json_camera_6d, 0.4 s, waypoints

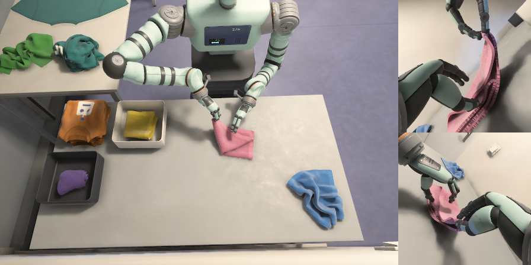R 68 -68 1063, 18 58 79, 59 58 -56, 0, tips 14 35 103, 19 48 105, 3 47 104. L 161 -20 1097, -25 85 46, 35 -37 86, 40, tips 12 -13 104, 18 -65 105, 3 -66 105. Base. Camera 1797, -3 -42 -91
{"right": {"position": [0.068, -0.068, 1.063], "rotation": [0.791, -0.565, 0.236, 0.585, 0.584, -0.563], "gripper": 0.000, "thumb": [0.014, 0.035, 0.103], "index": [0.019, 0.048, 0.105], "middle": [0.003, 0.047, 0.104]}, "left": {"position": [0.161, -0.020, 1.097], "rotation": [-0.902, -0.375, 0.212, 0.354, -0.367, 0.860], "gripper": 0.040, "thumb": [0.012, -0.013, 0.104], "index": [0.018, -0.065, 0.105], "middle": [0.003, -0.066, 0.105]}, "base": [0.000, 0.000, 0.000]}

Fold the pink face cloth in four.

{"right": {"position": [0.068, -0.068, 1.063], "rotation": [0.790, -0.565, 0.236, 0.585, 0.583, -0.563], "gripper": 0.000, "thumb": [0.015, 0.045, 0.099], "index": [0.017, 0.039, 0.101], "middle": [0.004, 0.045, 0.103]}, "left": {"position": [0.154, -0.012, 1.098], "rotation": [-0.913, -0.358, 0.198, 0.321, -0.328, 0.888], "gripper": 0.040, "thumb": [0.013, -0.014, 0.104], "index": [0.018, -0.065, 0.105], "middle": [0.003, -0.065, 0.105]}, "base": [0.000, 0.000, 0.000]}
